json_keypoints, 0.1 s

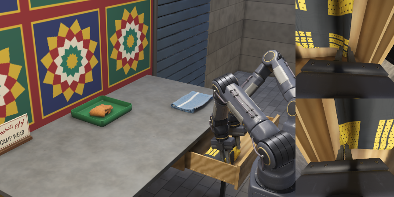R 363 -292 714, -24 0 -97, 97 0 -24, 4. L 362 -129 713, -25 0 -97, -97 0 25, 13. Base. Camera -173 1402 1714, 50 -77 -39, -83 -55 1
{"right": {"points": [392.5, -292.4, 829.9, 351.8, -292.4, 716.4, 374.6, -292.4, 710.7]}, "left": {"points": [391.1, -128.7, 829.7, 345.5, -128.8, 717.5, 377.6, -128.7, 709.3]}, "base": [0.0, 0.0, 0.000]}

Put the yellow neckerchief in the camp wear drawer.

{"right": {"points": [388.0, -291.4, 795.9, 328.7, -291.9, 690.2, 360.0, -292.0, 678.0]}, "left": {"points": [387.2, -128.4, 795.9, 328.9, -129.1, 689.8, 357.8, -129.1, 678.5]}, "base": [-0.1, 0.0, 0.000]}
